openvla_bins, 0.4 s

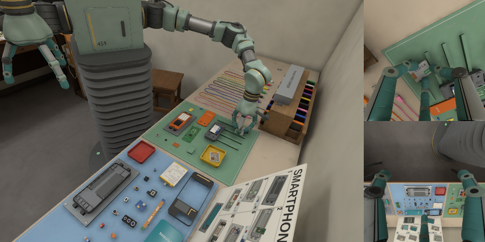R -368 -128 529, -6 76 65, 89 -25 38, 142, tips 0 -82 147, 71 41 147, -71 41 147. L 254 34 848, -9 81 57, -47 47 -74, 29, tips 0 20 145, 21 -10 146, -21 -10 147. Base. Camera 584, 6 -76 -65

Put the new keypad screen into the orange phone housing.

128 128 128 128 128 128 255 128 128 128 128 128 128 128 128 128 128 124 125 128 128 128 25 128 128 128 128 128 128 128 128 128 128 128 128
